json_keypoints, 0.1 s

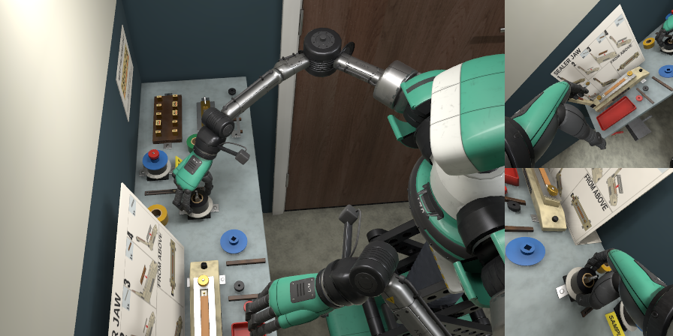R 620 -195 48, 0 1 -100, 80 60 1, 54, tips 16 10 125, 24 79 126, 6 79 125, -10 43 56, -22 42 51. L 481 228 299, 0 0 -100, -99 16 0, 96, tips 15 12 123, 21 -106 124, 4 -106 125, -13 -107 122, -28 -104 102. Camera 589 537 1115, -9 -60 -79, -99 16 0
{"right": {"points": [619.8, -196.6, 167.8, 590.5, -217.5, 47.5, 649.6, -173.2, 48.1], "thumb": [16.0, 10.0, 124.6], "index": [24.2, 78.8, 125.5], "middle": [6.0, 79.0, 125.3], "ring": [-10.0, 43.1, 55.9], "little": [-21.8, 41.8, 51.2]}, "left": {"points": [481.0, 228.2, 418.9, 423.9, 237.5, 298.8, 538.4, 218.7, 299.0], "thumb": [15.1, 12.0, 123.1], "index": [21.1, -105.7, 124.2], "middle": [4.0, -106.2, 125.3], "ring": [-12.5, -106.9, 121.5], "little": [-28.1, -104.4, 102.2]}}

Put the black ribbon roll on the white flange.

{"right": {"points": [620.1, -196.7, 186.7, 586.3, -220.5, 66.4, 654.4, -170.3, 67.1], "thumb": [16.0, 5.3, 124.6], "index": [24.2, 86.3, 125.5], "middle": [6.0, 86.0, 125.3], "ring": [-10.0, 42.6, 57.9], "little": [-21.8, 41.3, 53.2]}, "left": {"points": [481.1, 228.0, 418.9, 424.0, 237.4, 298.8, 538.4, 218.5, 299.0]}}
